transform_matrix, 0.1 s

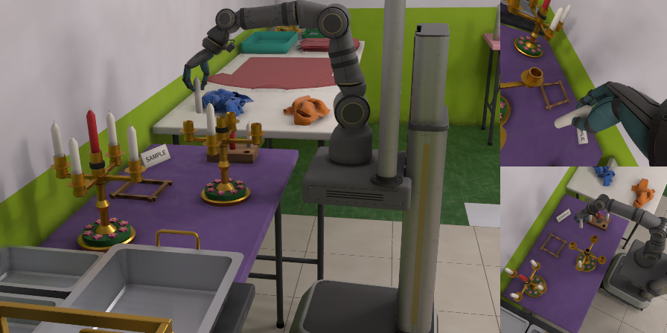R 514 75 1018, 0 0 -100, 88 47 0, 13, tips 12 27 104, 19 52 104, 6 54 105. Camera -139 1783 1460, 26 -89 -36, -96 -27 -4
matrix: -0.467 0.884 -0.002 0.514 0.884 0.467 -0.001 0.075 0.000 -0.002 -1.000 1.018; gripper: 0.013; thumb: 0.012 0.027 0.104; index: 0.019 0.052 0.104; middle: 0.006 0.054 0.105

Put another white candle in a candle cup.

matrix: -0.467 0.884 -0.003 0.508 0.884 0.467 0.003 0.142 0.004 -0.001 -1.000 1.034; gripper: 0.000; thumb: 0.014 0.046 0.097; index: 0.019 0.045 0.102; middle: 0.005 0.042 0.100
